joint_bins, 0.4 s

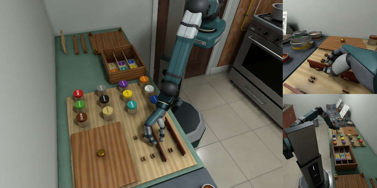R joints 85 65 85 -24 57, 157 -714 55, 54 -41 -73, -60 -80 0, 15, tips 15 31 124, 24 62 126, 7 62 126. Torso joints 750. Base. Camera 342 -1129 767, -39 60 -70, 83 55 1

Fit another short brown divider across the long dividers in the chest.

128 133 125 126 128 34 128 131 128 128 125 128 128 126 128 128 128 128 128
